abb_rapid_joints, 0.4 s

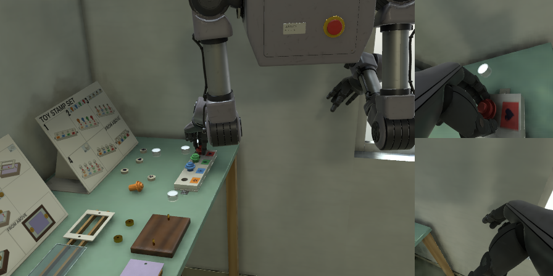R joints -23 0 137 21 -70 24, 361 -178 232, 10 57 -82, 98 -19 -1, 96, tips 15 -12 123, 26 105 124, 5 106 125, -16 106 122, -40 102 103. L joints -6 -4 89 -21 -48 28, 443 281 43, 1 0 -100, -94 -35 -1, 33, tips 15 -21 125, 22 -69 126, 5 -69 126, -12 -43 55, -28 -41 51. Torso joints 570. Base. Camera -1129 215 759, 92 2 -39, 1 -100 -4
T_ROB_R: MoveAbsJ [-22.9,0.1,137.5,21.3,-70.3,24.4], vmax, fine, tool0;
T_ROB_R: g_MoveTo 96.0;
T_ROB_R: Set_thumb [15.0,-12.0,123.1];
T_ROB_R: Set_index [25.9,105.4,124.4];
T_ROB_R: Set_middle [5.0,106.3,125.3];
T_ROB_R: Set_ring [-16.1,106.2,121.7];
T_ROB_R: Set_little [-39.7,102.0,103.2];
T_ROB_L: MoveAbsJ [-6.3,-3.9,89.0,-20.9,-48.0,28.2], vmax, fine, tool0;
T_ROB_L: g_MoveTo 32.7;
T_ROB_L: Set_thumb [14.6,-21.4,124.7];
T_ROB_L: Set_index [22.4,-69.1,125.6];
T_ROB_L: Set_middle [5.0,-69.2,125.8];
T_ROB_L: Set_ring [-11.8,-43.0,55.3];
T_ROB_L: Set_little [-27.8,-40.6,50.7];
Set_torso [569.9];
Set_base [0.0,0.0,0.0];

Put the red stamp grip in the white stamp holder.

T_ROB_L: MoveAbsJ [-6.5,-4.0,90.6,-20.5,-49.3,27.6], vmax, fine, tool0;
T_ROB_L: g_MoveTo 40.3;
T_ROB_L: Set_thumb [14.6,-17.1,124.4];
T_ROB_L: Set_index [22.5,-74.9,125.6];
T_ROB_L: Set_middle [5.0,-75.0,125.7];
T_ROB_L: Set_ring [-11.6,-42.6,55.6];
T_ROB_L: Set_little [-27.7,-40.7,50.7];
